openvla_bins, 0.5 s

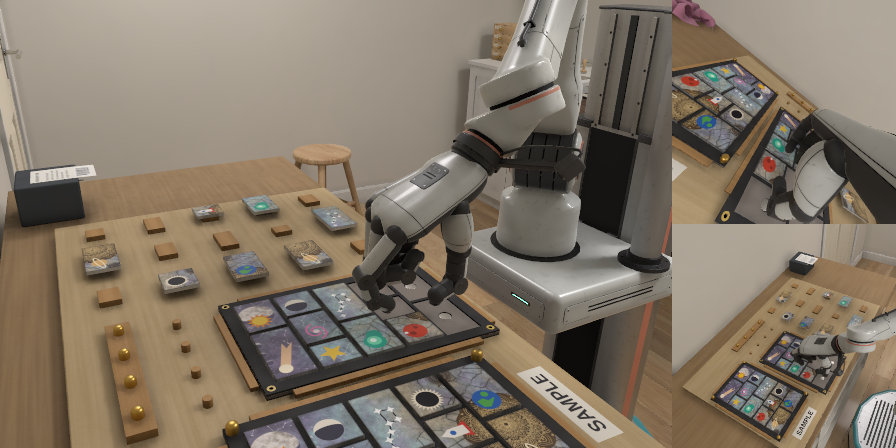R 92 104 763, -8 92 37, -91 9 -41, 29, tips 23 31 156, 23 101 157, 9 62 105, -14 57 94, -30 55 84. Base. Camera 442, 0 -92 -39

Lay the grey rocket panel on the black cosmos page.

71 90 183 128 130 126 55 128 128 128 128 128 128 128 128 128 128 128 128 128 128 128 128 128 128
